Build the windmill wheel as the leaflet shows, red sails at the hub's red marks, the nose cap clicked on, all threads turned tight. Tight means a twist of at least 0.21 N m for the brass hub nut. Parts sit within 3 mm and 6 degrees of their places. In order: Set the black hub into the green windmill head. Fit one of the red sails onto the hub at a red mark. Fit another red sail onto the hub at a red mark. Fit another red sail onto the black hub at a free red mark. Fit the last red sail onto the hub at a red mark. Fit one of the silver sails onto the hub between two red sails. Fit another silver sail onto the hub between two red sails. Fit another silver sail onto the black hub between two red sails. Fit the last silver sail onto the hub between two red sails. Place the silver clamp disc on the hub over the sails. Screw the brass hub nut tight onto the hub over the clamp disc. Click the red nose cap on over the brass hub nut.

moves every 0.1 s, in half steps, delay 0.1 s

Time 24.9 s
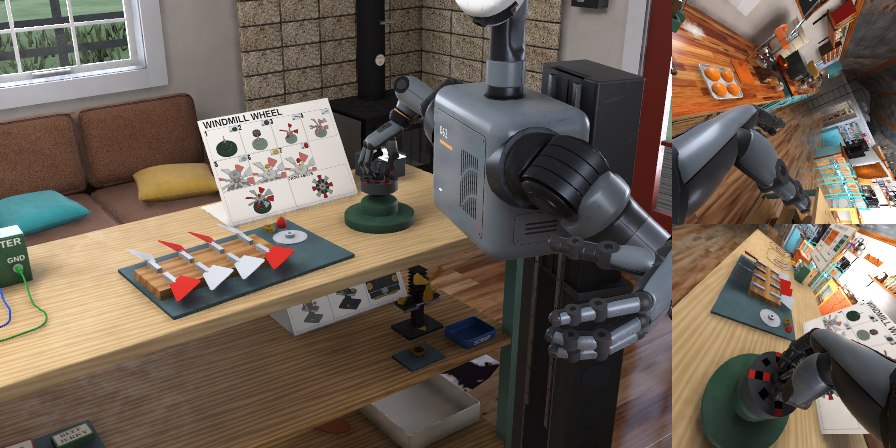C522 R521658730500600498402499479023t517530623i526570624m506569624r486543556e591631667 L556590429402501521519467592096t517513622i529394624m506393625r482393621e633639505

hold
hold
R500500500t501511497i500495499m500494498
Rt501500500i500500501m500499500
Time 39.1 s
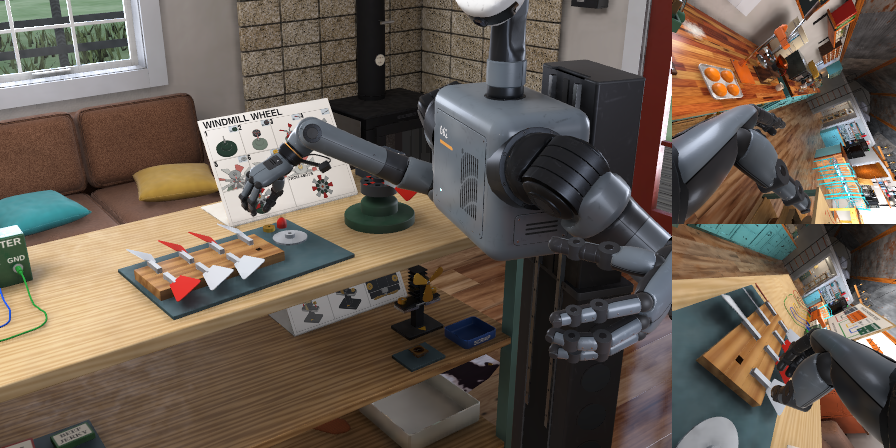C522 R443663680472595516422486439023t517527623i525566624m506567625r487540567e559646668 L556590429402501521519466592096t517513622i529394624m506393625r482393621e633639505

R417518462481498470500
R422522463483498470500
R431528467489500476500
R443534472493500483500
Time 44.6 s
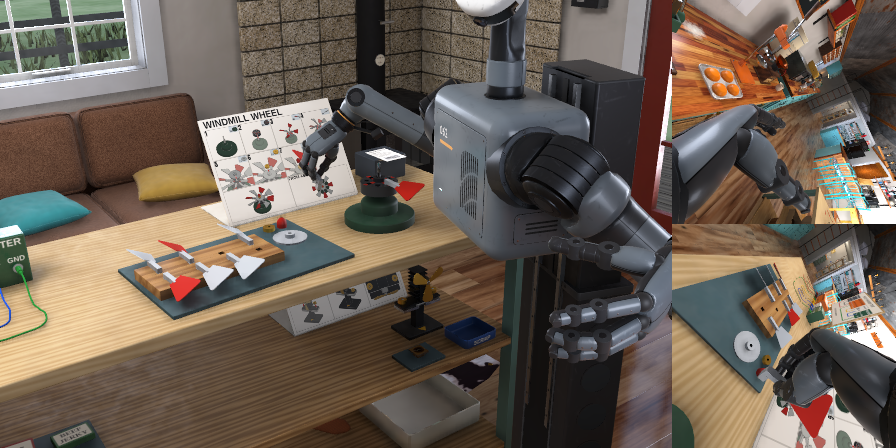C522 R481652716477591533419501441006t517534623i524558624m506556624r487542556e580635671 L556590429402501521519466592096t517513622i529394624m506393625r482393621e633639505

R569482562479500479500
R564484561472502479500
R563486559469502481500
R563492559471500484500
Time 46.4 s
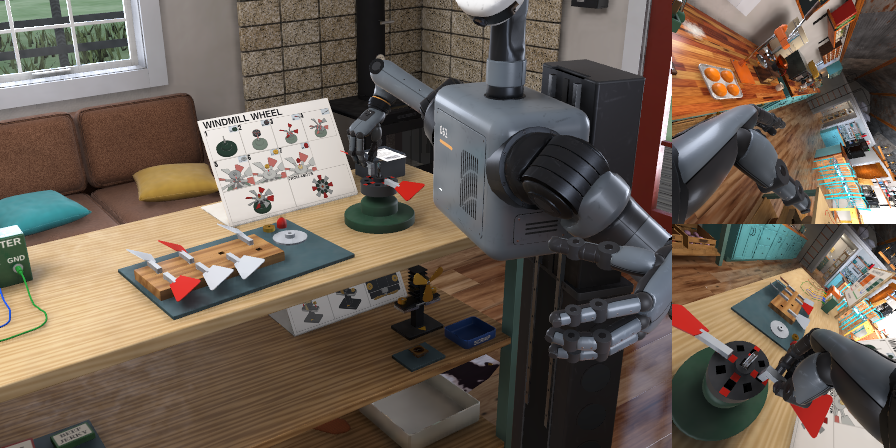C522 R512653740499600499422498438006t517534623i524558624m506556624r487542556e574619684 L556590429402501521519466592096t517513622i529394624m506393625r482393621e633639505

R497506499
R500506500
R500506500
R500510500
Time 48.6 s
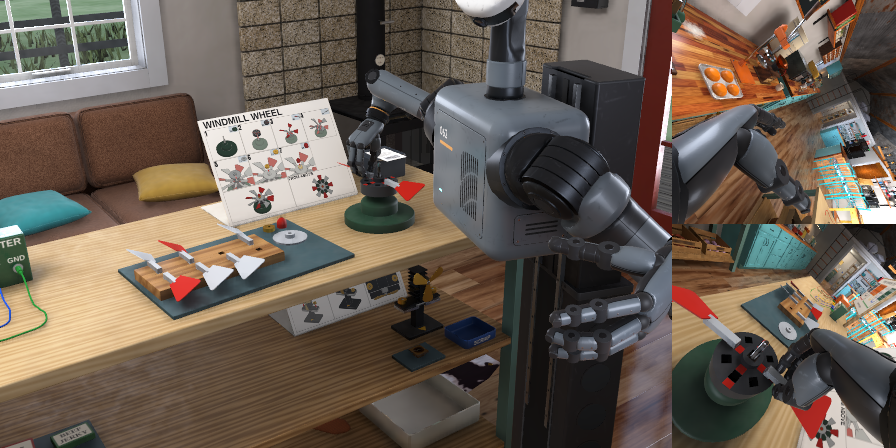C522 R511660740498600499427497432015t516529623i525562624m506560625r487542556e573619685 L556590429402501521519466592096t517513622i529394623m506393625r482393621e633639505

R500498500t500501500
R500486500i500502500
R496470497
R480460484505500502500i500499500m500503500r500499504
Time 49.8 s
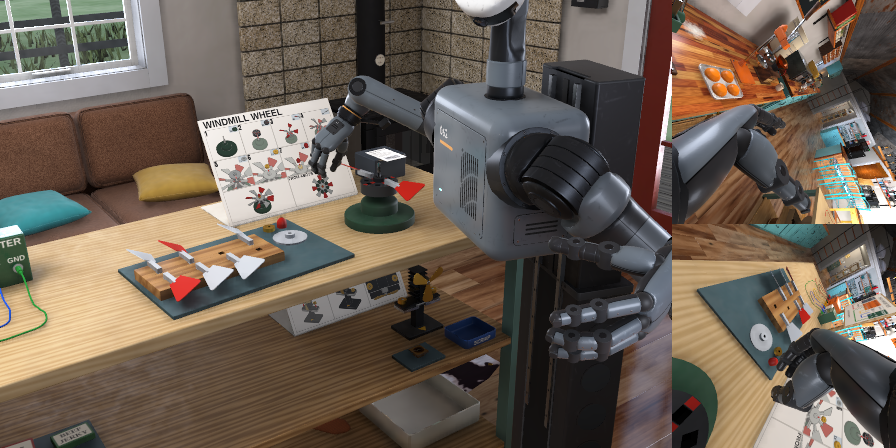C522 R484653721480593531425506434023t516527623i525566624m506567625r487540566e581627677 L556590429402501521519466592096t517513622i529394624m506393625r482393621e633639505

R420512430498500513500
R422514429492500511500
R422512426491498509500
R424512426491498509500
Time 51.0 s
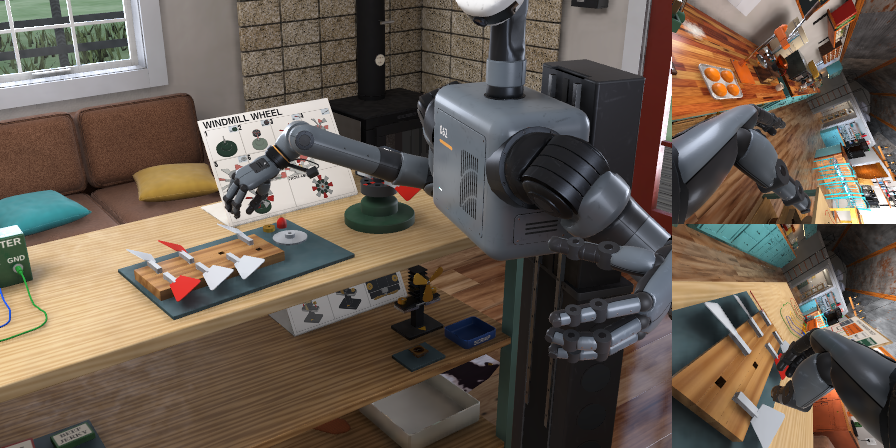C522 R435660670462591517426481435023t516527623i525566624m506567625r487540567e556643672 L556590429402501521519466592096t517513622i529394624m506393625r482393621e633639505

R436510414489500504500e442528470
R435510417489500497500e429522471
R435510417486500487500
R438510422486500476500
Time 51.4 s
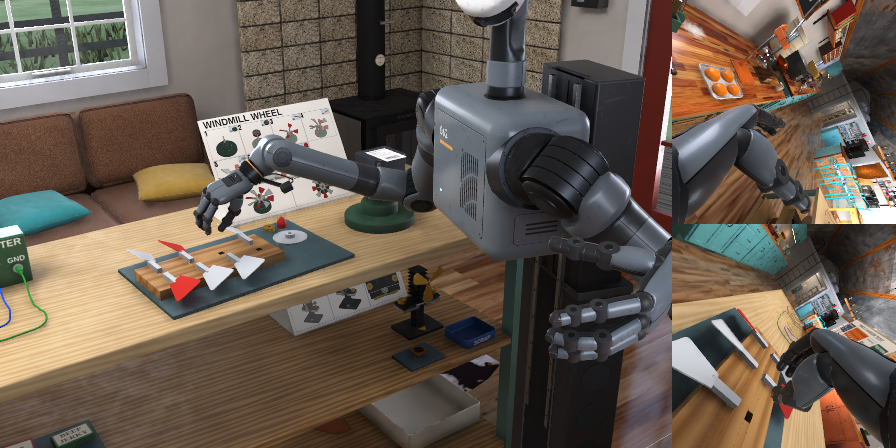C522 R420663652463592510426477437023t516527623i525566624m506567625r487540567e542648667 L556590429402501521519466592096t517513622i529394624m506393625r482393621e633639505

R442510429489500467500
R444512433490500466500
R445516434492500465500
R451526440495500471500
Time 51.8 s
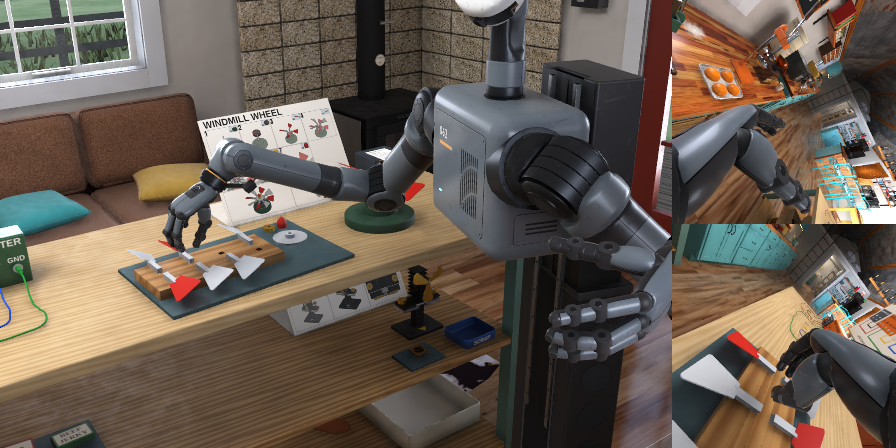C522 R408666636486599502421490439023t516527623i525566624m506567625r487540567e521645662 L556590429402501521519466592096t517513622i529394624m506393625r482393621e633639505

R457534448498502480500
R474534466499502489500
R490528487
R499518498
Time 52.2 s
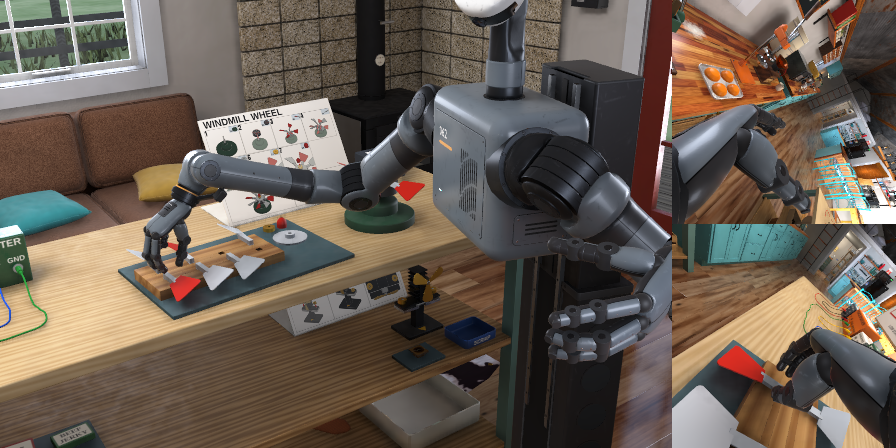C522 R401673626501600500420500440023t516527623i525566624m506567625r487540567e506641654 L556590428402501521519466592096t517513622i529394624m506393625r482393621e633639505

R502508499
hold
hold
hold
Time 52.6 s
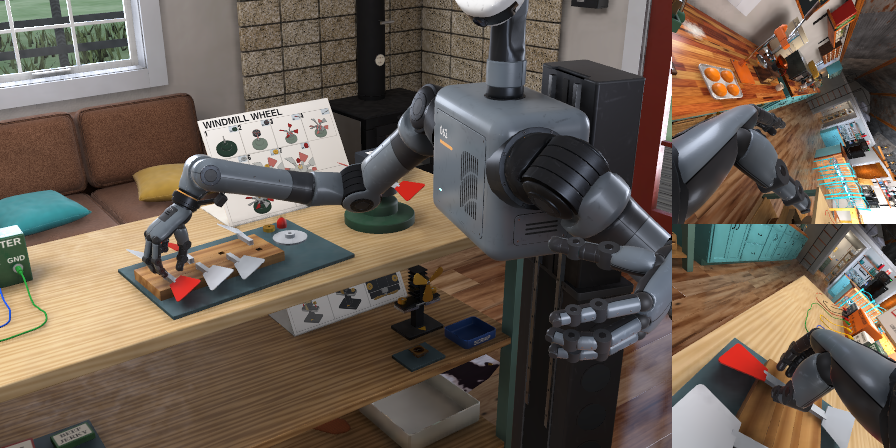C522 R401674626500600500420500440023t516527623i525566624m506567625r487540567e506642654 L556590429402501521519466592096t517513622i529394624m506393625r482393621e633639505

hold
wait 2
R500506500
R498512501
R500518500
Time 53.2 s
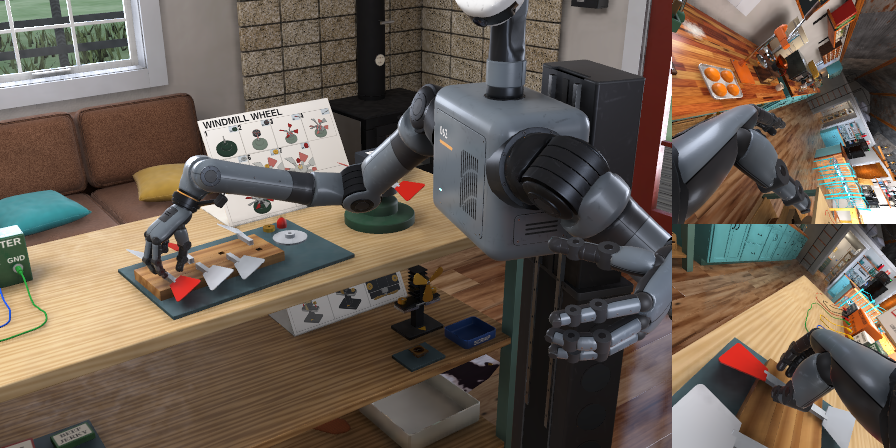C522 R401675626500600500420500440023t516527623i525566624m506567625r487540567e506642654 L556590429402501521519466592096t517513622i529394624m506393625r482393621e633639505

R500518500
R500516500
R500510500
hold
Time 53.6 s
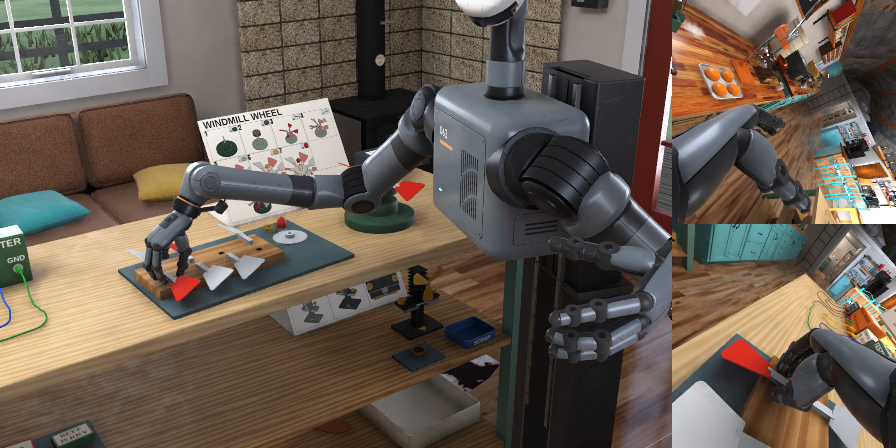C522 R401679626500600500420500440023t516527623i525566624m506567625r487540567e507643653 L556590429402501521519466592096t517513622i529394623m506393625r482393621e633639505

R501502502
Rt501502500i500498500m500497500
Rt501504500i500496500m500495500
Rm500495500
Rt500504500i500496500m500494500
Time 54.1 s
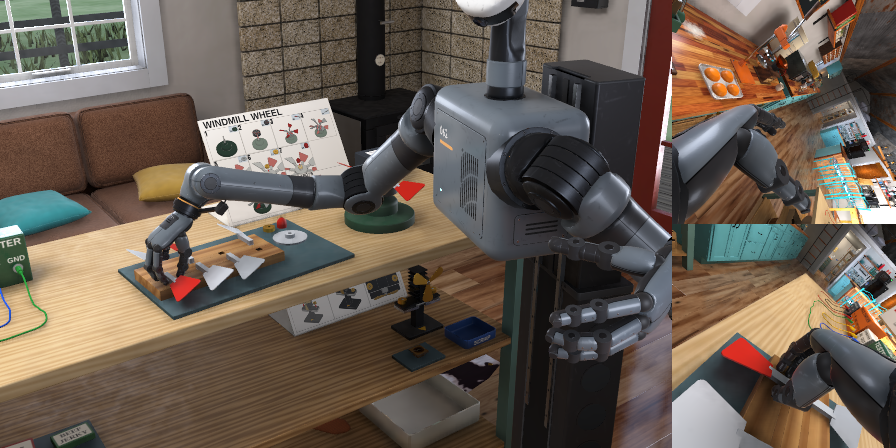C522 R401679626500600500420500440020t517528623i525565624m506564625r487540567e507643653 L556590429402501521519466592096t517513622i529394623m506393625r482393621e633639505

Rt500504500i500496500m500494500
Rt500504500i500496500m500499499
Rt500504500i500495500m500501499
Rt500499500i500495500
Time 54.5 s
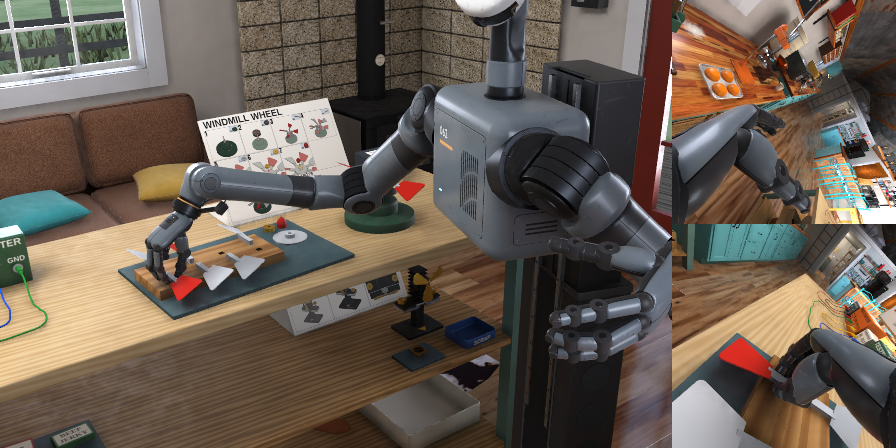C522 R401679626500600500420500440011t517533623i525560625m506559625r487540567e507643653 L556590429402501521519466592096t517513622i529394624m506393625r482393621e633639505

Rt500504499i500498499m500496499
Rt501513496i500495498m500492498r500500498
Rt503522492i499492496m500489496r500500497
Rt503523491i499490496m500489495
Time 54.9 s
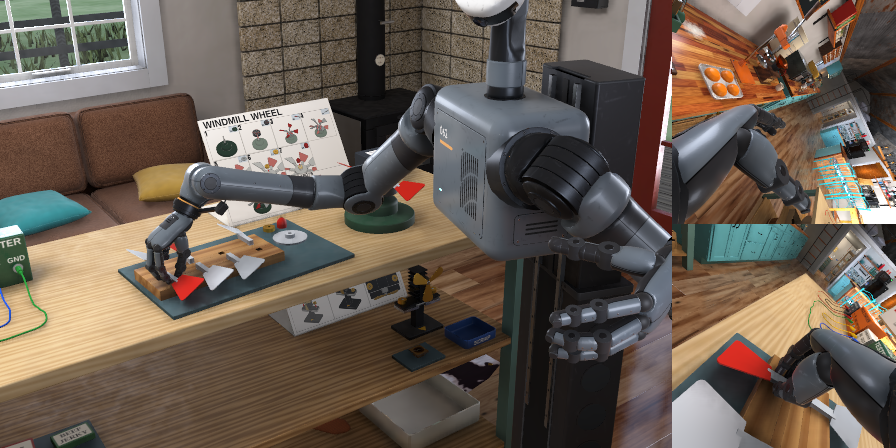C522 R401679626500600500420500440009t517534623i524558624m506559624r487540566e507643653 L556590429402501521519466592096t517513622i529394624m506393625r482393621e633639505

R500498500i499489496m500488495r500500497
R500488500r500500497
R500474500t503521492
R501464502r500500497
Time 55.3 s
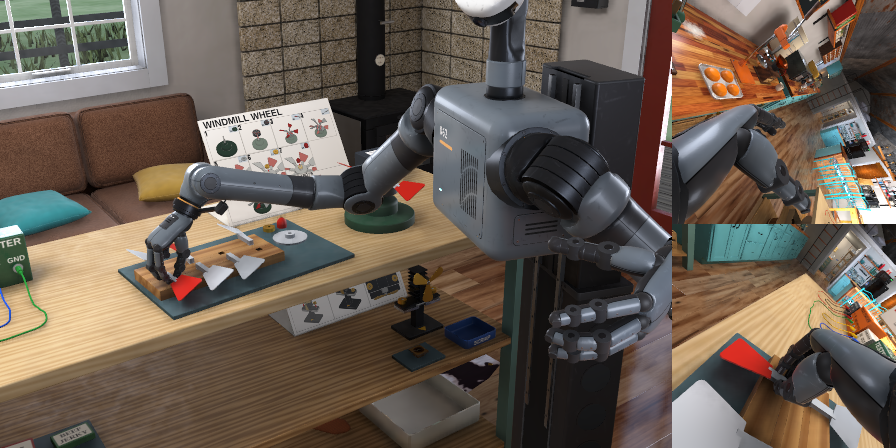C522 R401678626500600500420500440007t517535623i525558624m506559625r487540562e507643653 L556590429402501521519466592096t517513622i529394623m506393625r482393621e633639505

R508460507
R528460526502504499500
R550464545502510499500r500501498
R567470559499520498500e566518532
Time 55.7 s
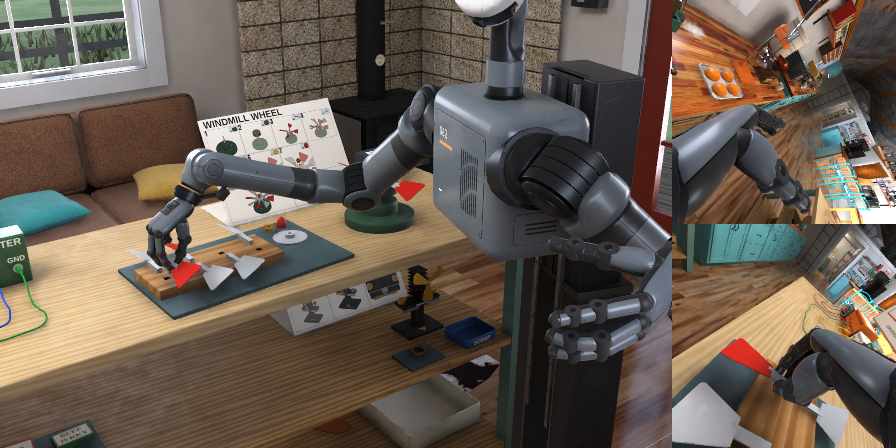C522 R404670628500600500419500441006t517535623i525558625m506558624r487540559e508642656 L556590428402501521519466592096t517513622i529394624m506393625r482393621e633639505

R575476566499530498500
R577482569500534500500r500501499
R577484569500536500500
R577484569499538498500
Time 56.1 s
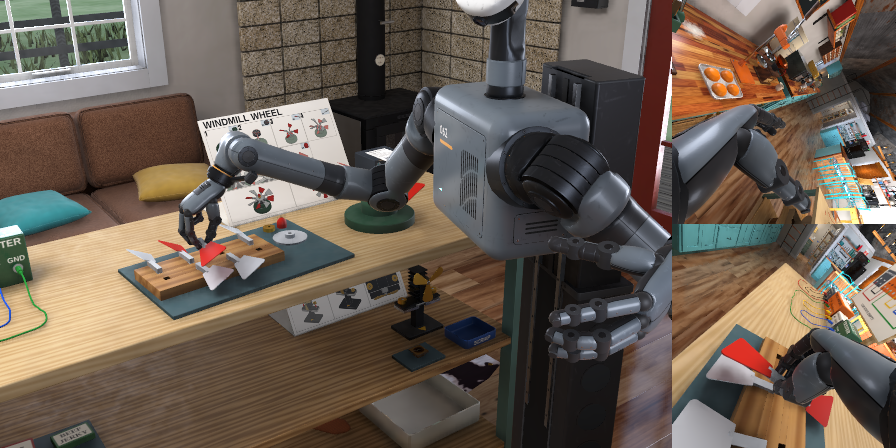C522 R419665642499600500409499458006t517535623i525558625m506558624r487541558e525646663 L556590429402501521519467592096t517513622i529394624m506393625r482393621e633639505

R577486569499538498500r500501499
R577486569499536498500
R577486569501536497500
R577484569501538497500
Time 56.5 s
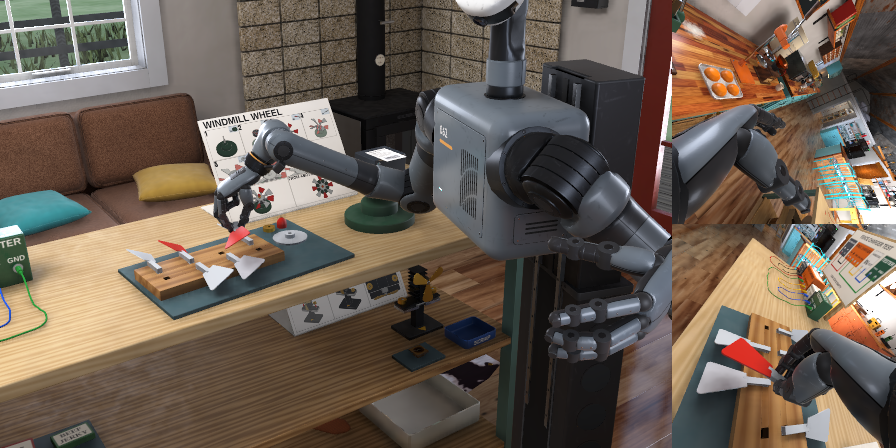C522 R436662657499600499401499484006t517535623i525558625m506558624r486543557e543648666 L556590429402501521519466592096t517513622i529394624m506393625r482393621e633639505

R579486568500538500500
R577486569500538500500
R577486569501538497500
R577486569501536497500
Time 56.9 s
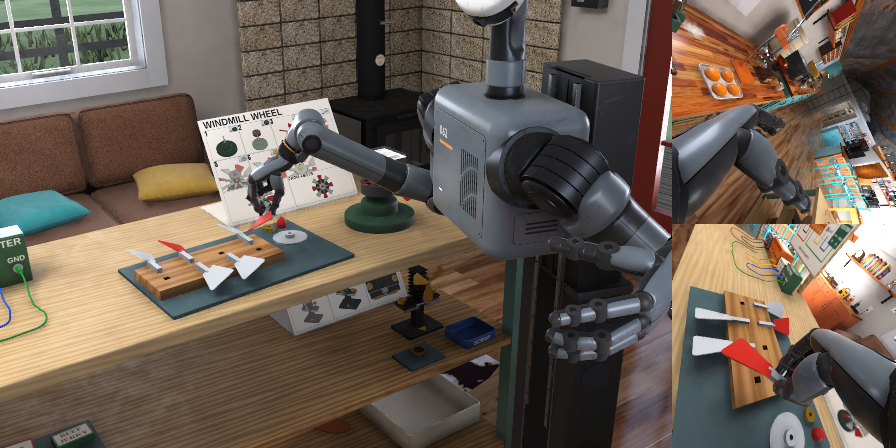C522 R451659670499600499400499509006t517535623i525558625m506558624r486543557e559649664 L556590429402501521519466592096t517513622i529394624m506393625r482393621e633639505

R577484569499536498500
R577484569500536500500
R577486569500538500500
R577486569499538498500
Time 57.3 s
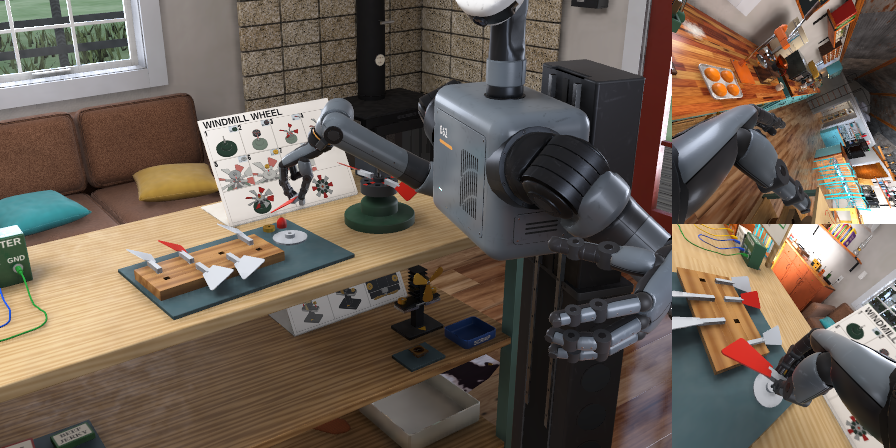C522 R470655687499600499408499539006t517535623i525558625m506558624r486543557e571649660 L556590429402501521519466592096t517513622i529394623m506393625r482393621e633639505

R575486568501536497500
R575486568501536497500
R576486567500536500500
R577486569500536500500
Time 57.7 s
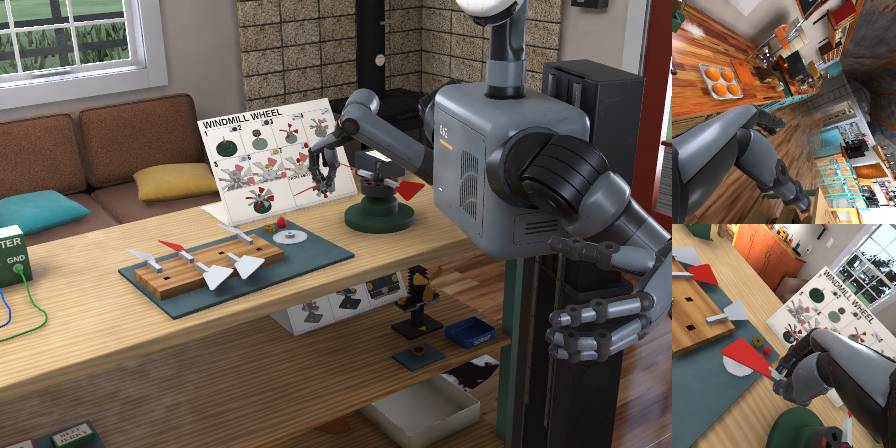C522 R487652702499600499422500563006t517535623i525558625m506558624r486543557e578648656 L556590429402501521519466592096t517513622i529394624m506393625r482393621e633639505

R576488567502532499500
R568496561501522497500
R556504551500514500500
R536514532500508500500
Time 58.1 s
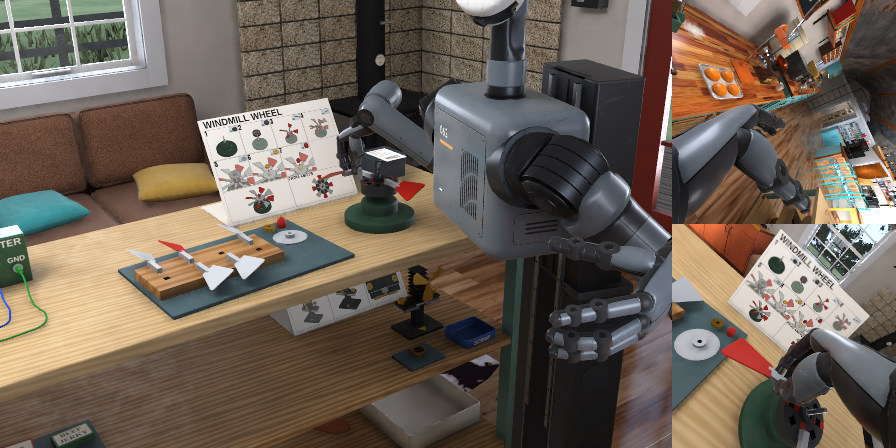C522 R503650716499600499438500579006t517535623i525558625m506558624r486543557e583647654 L556590429402501521519466592096t517513622i529394624m506393625r482393621e633639505

R518520515
R506514506
hold
hold
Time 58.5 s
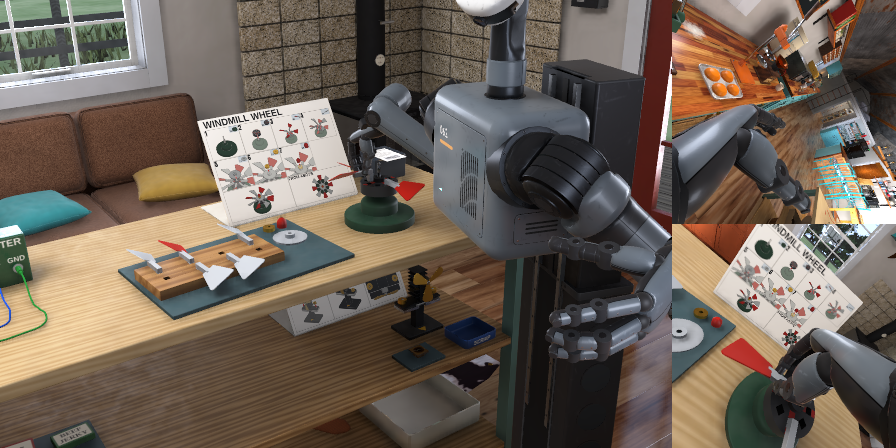C522 R509653721499600499441500581006t517535623i525558625m506558624r486543557e585647652 L556590429402501521519466592096t517513622i529394623m506393625r482393621e633639505

Rt502520492m500489494
hold
hold
hold
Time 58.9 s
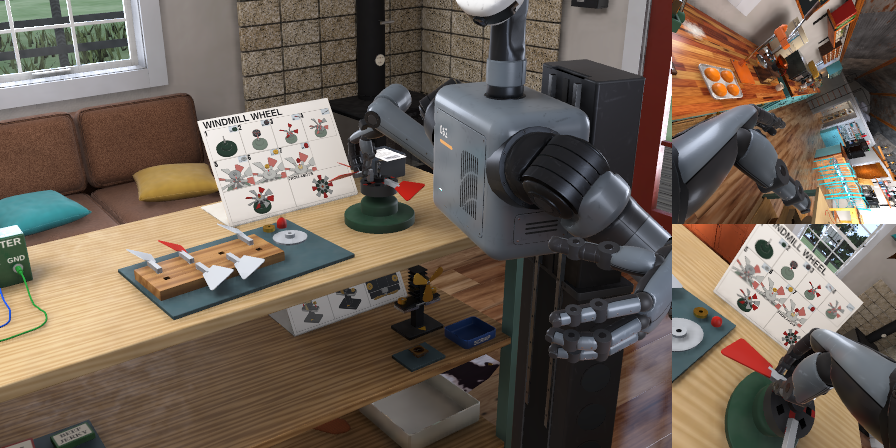C522 R509653721499600499441500581006t517535623i525558625m506558624r486543557e585647651 L556590429402501521519466592096t517513622i529394624m506393625r482393621e633639505

hold
R498500501
hold
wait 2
R499502498502496503500
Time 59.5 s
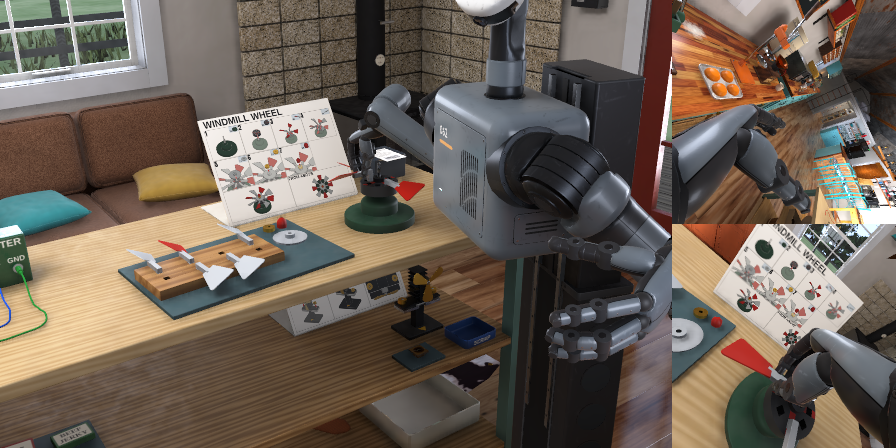C522 R508653721499600499441500581006t517535623i525558625m506558624r486543557e585647652 L556590429402501521519466592096t517513622i529394624m506393625r482393621e633639505

R498504497504492507500
R498504497
R499504498501498502500
R500506500
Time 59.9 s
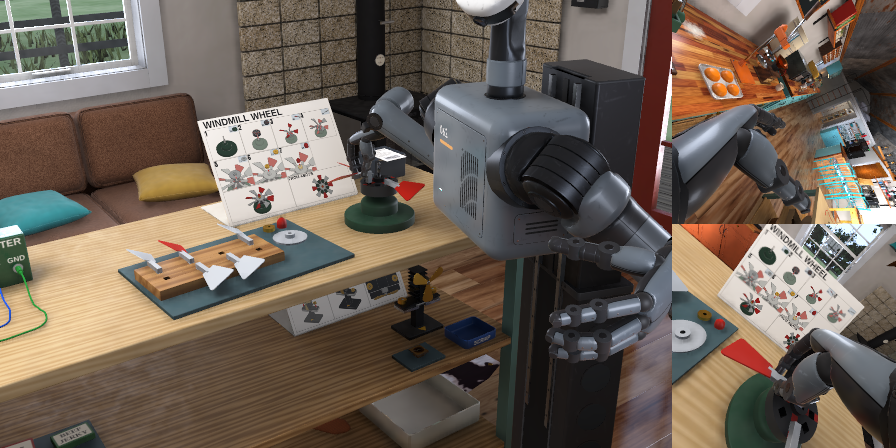C522 R508654720496600501438497579006t517535623i525558625m506558624r486543557e586648649 L556590429402501521519466592096t517513622i529394624m506393625r482393621e633639505

R498508501
R498510501
R500514500
R500518500
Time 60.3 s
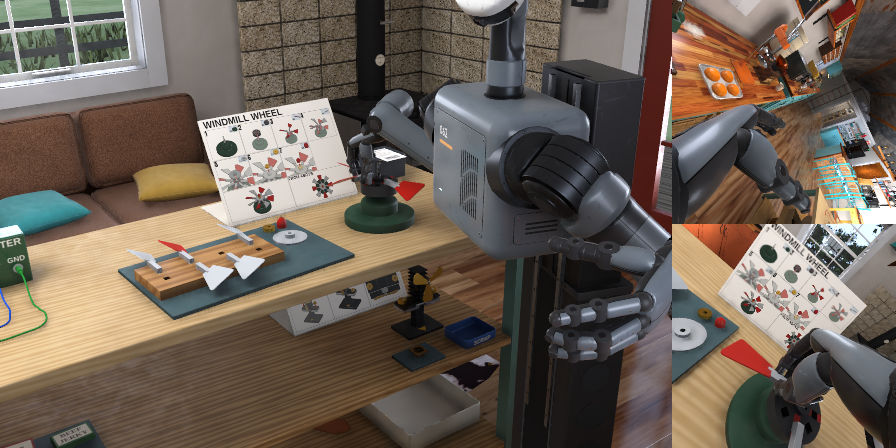C522 R508656721496600501438497578006t517535623i525558625m506557624r486543557e586648649 L556590429402501521519466592096t517513622i529394624m506393625r482393621e633639505

R500520500
R500516500
R500510500
R500504500
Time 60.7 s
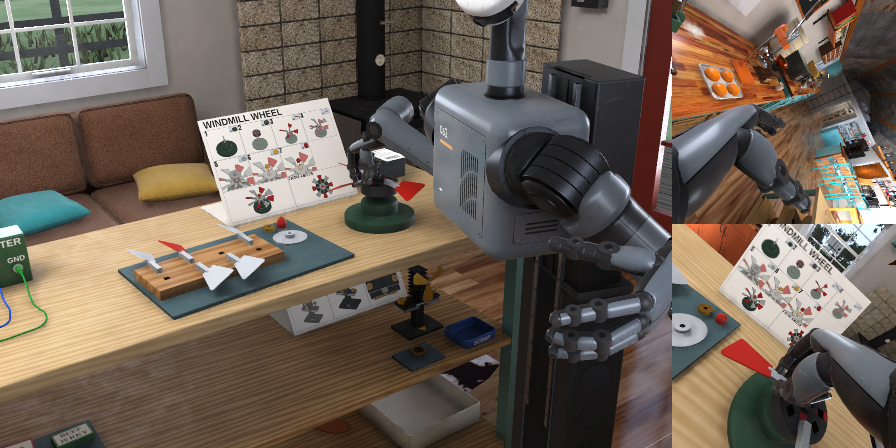C522 R508660721496600501438497578006t517535623i525558625m506557624r486543557e586649647 L556590429402501521519466592096t517513622i529394624m506393625r482393621e633639505

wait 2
Rt500510497i500494498m500494498
Rt500501500i500499500m500499500
Rt500499500i500501500m500501500
Rt500499500i500502500m500502500
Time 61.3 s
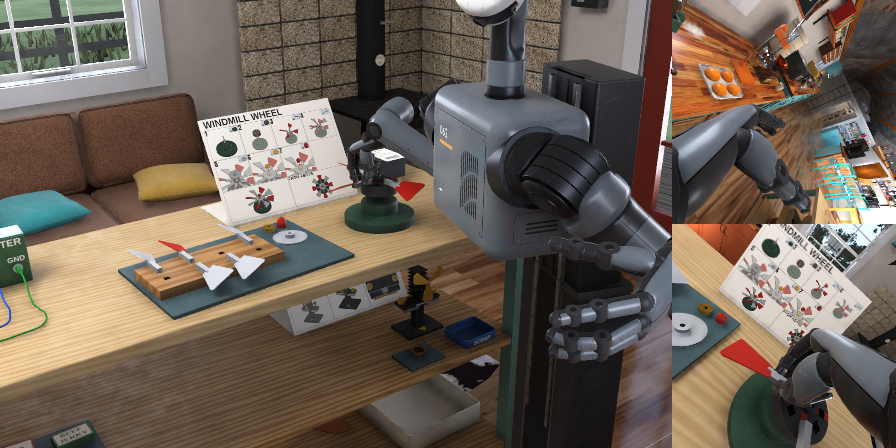C522 R508660721496600501438497578008t517534623i525559625m506558624r486543557e586649646 L556590429402501521519466592096t517513622i529394624m506393625r482393621e633639505

Rt500499500i500502500m500502500
Rt500498500i500503500m500503500
Rt500497500i500503500
hold
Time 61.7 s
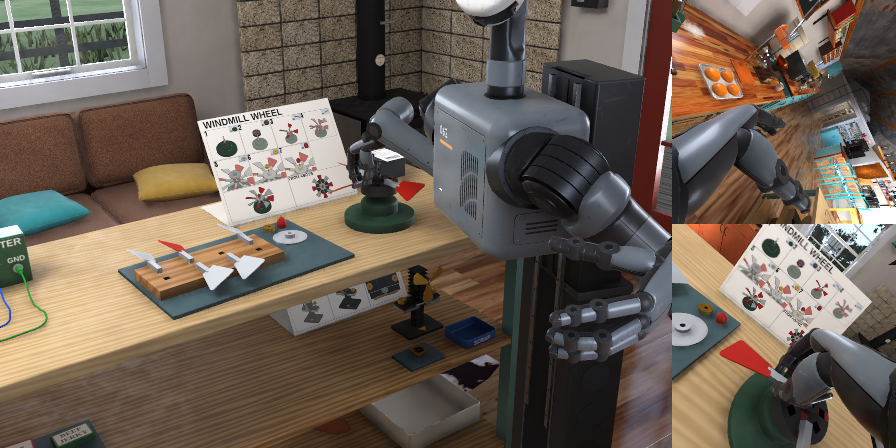C522 R508660721496600501438497578013t517532623i525562625m506561624r486543557e586649646 L556590429402501521519466592096t517513622i529394624m506393625r482393621e633639505

Rt500499500i500502500m500502500r500498504
Rr500498506
R500492500r500499505
R500478500m500501500r500500504
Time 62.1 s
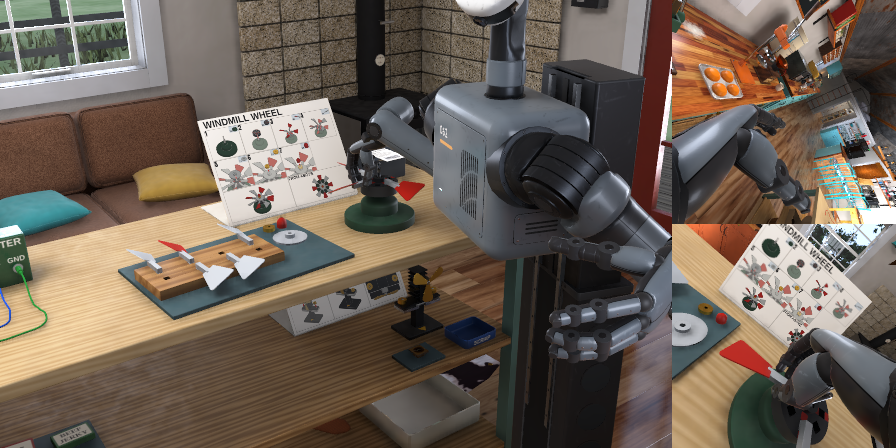C522 R508660721496600501438497578017t517530623i525564625m506563624r487541561e586649646 L556590429402501521519466592096t517513622i529394624m506393625r482393621e633639505

R493462495502498499500t500497500i500502500m500503500r500500504
R479452487503494501500
R458456473505488502500i500502500r500499503
R437474457513478502500
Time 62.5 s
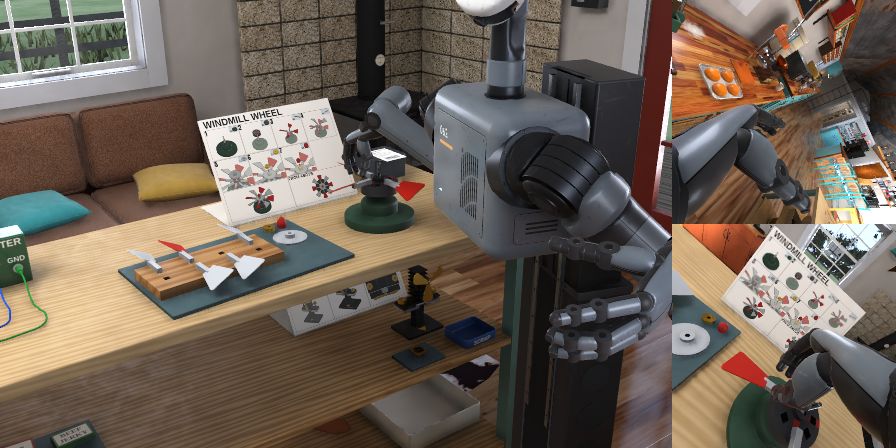C522 R506653719496600502436496577021t517528623i525565625m506565624r487541565e585648650 L556590429402501521519466592096t517513622i529394624m506393625r482393621e633639505

R426492450516470505500r500500501
R427504451516468505500
R428512453515466506500
R428516453513466507500
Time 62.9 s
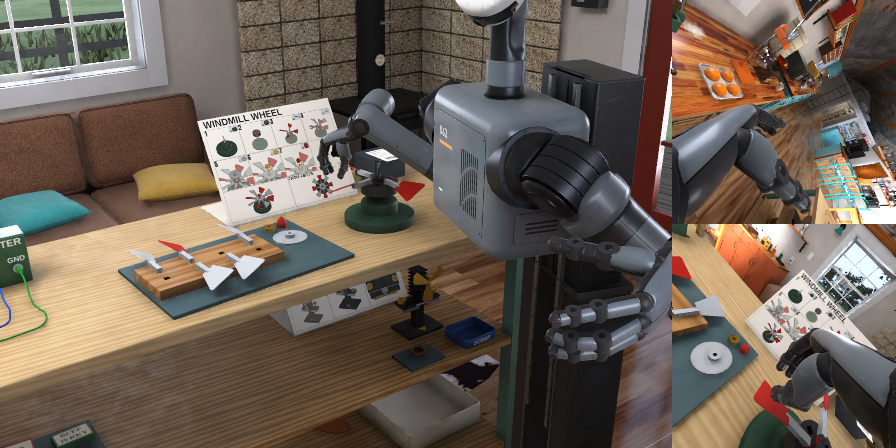C522 R491650710492599511423487562023t517527623i525566625m506566624r487540567e582649651 L556590429402501521519466592096t517513622i529394624m506393625r482393621e633639505

R425518452510466506500
R422518450506464503500
R422518450503462501500
R422518450502462499500
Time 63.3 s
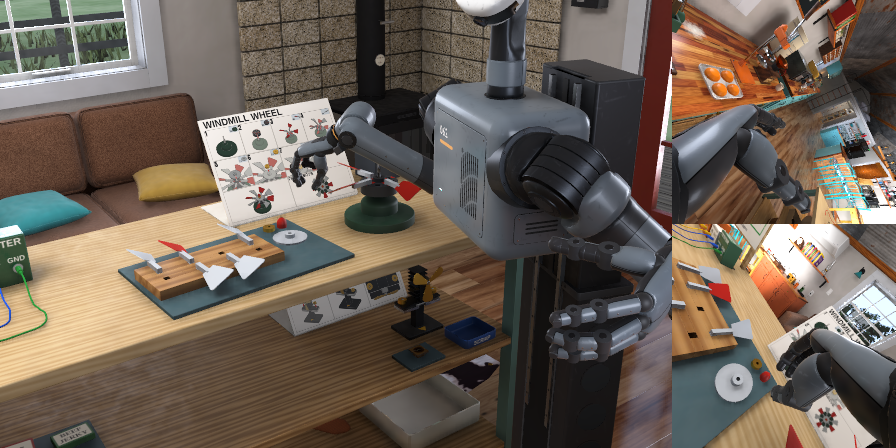C522 R472654698485598516409480535023t517527623i525566625m506566624r487540567e578650653 L556590429402501521519466592096t517513622i529394624m506393625r482393621e633639505

R420520451502462499500
R420518451503464501500
R422518450503464501500
R422518450502462499500
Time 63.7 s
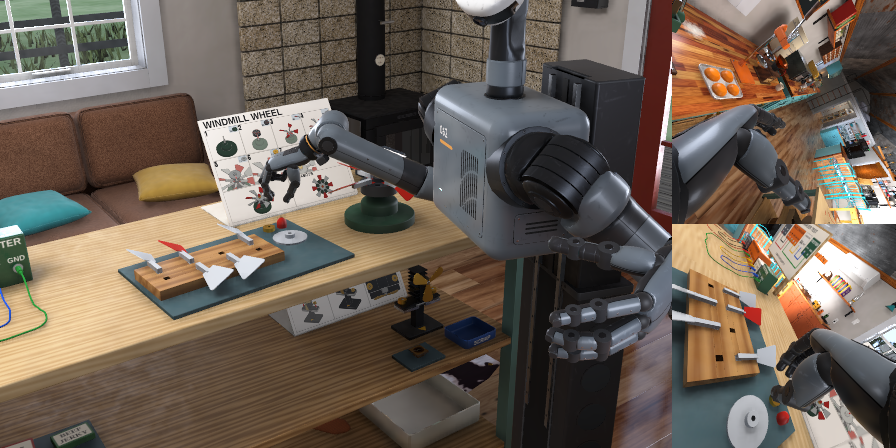C522 R454658687482597514402481508023t517527623i525566625m506566624r487540567e569650660 L556590429402501521519466592096t517513622i529394624m506393625r482393621e633639505

R420518451502462499500
R420518451503464501500
R420518451503464496500
R423516452501464493500
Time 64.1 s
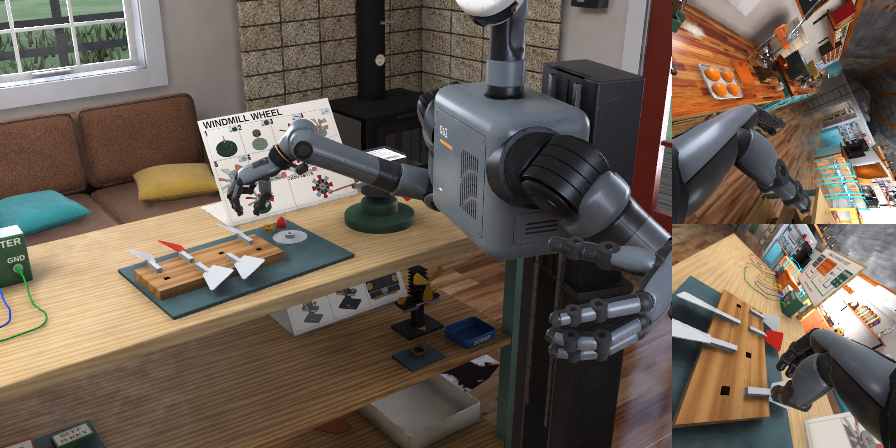C522 R437662676480597510404482480023t517527623i525566625m506566624r487540567e555648666 L556590429402501521519466592096t517513622i529394623m506393625r482393621e633639505

R425516455498466488500
R426516457496466484500
R428516458495468482500
R428518458495470482500
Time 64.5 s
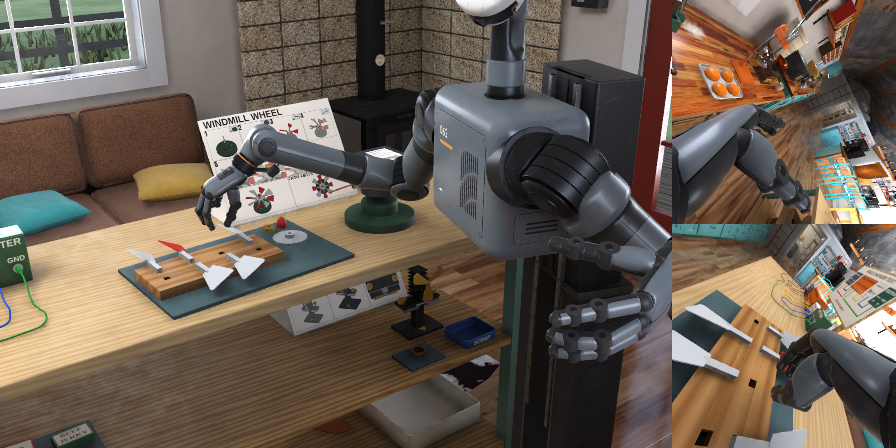C522 R420666666488599505411492456023t517527623i525566625m506566624r487540567e536643671 L556590429402501521519466592096t517513622i529394623m506393625r482393621e633639505

R429520459496474484500
R435524461496480489500
R450526468496488493500
R471526482498494497500
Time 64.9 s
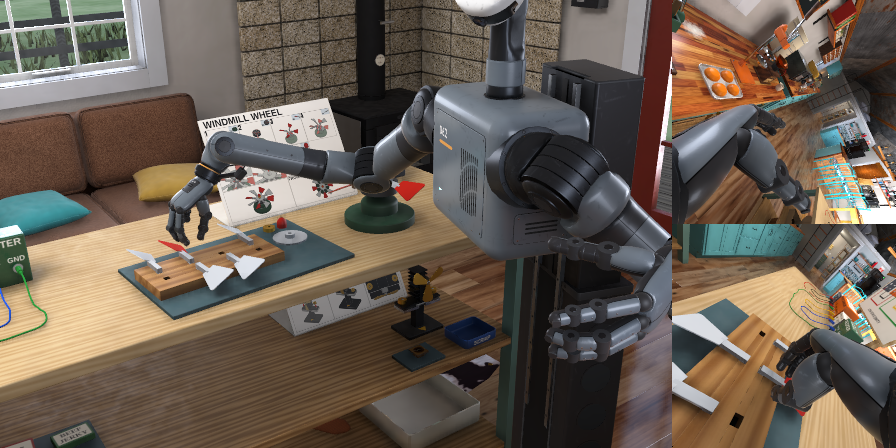C522 R406671657499600500419500441023t517527623i525566625m506566624r487540567e514636668 L556590429402501521519466592096t517513622i529394624m506393625r482393621e633639505

R489520492
R496510497
hold
hold
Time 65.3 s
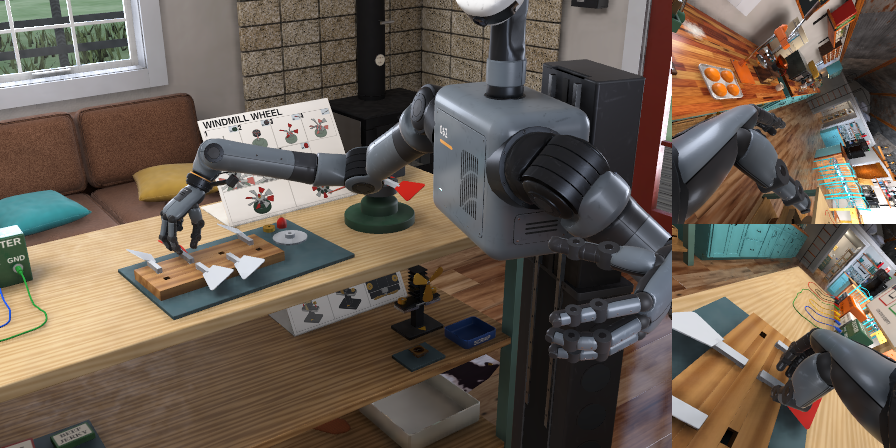C522 R404674656500600500420500440023t517527623i525566625m506566624r487540567e509635665 L556590429402501521519466592096t517513622i529394624m506393625r482393621e633639505

hold
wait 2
R501508502
R500514500
R500518500
